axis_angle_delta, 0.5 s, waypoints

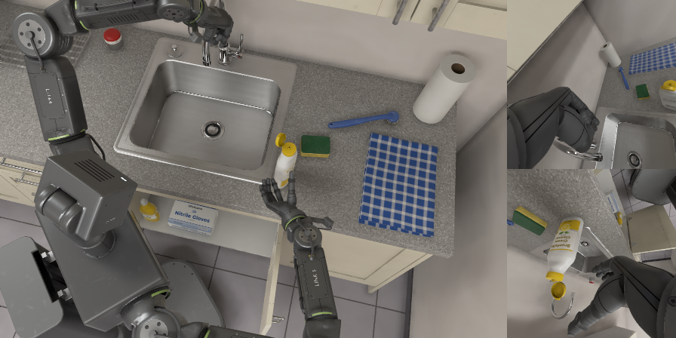R 504 -11 1136, 42 87 25, -30 40 -87, 81, tips 13 -10 103, 18 89 104, 3 90 105, -11 90 102, -24 88 86. L 505 291 1359, 0 0 -100, -100 0 0, 0, tips 18 -38 68, 14 -40 104, 5 -37 62, -9 -34 55, -19 -33 50. Camera 167 -354 2165, 25 35 -90, 85 -53 3

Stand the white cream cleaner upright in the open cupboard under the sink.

right position: -1.5 0.7 -5.8; rotation: 0.34 0.82 -0.46 41.4; thumb: 0.0 0.0 0.0
left position: 0.0 0.0 0.0; thumb: 0.0 0.0 0.0; index: 0.0 -0.1 0.0; middle: 0.0 0.0 0.1; ring: 0.0 0.0 0.0; little: 0.0 0.0 0.0
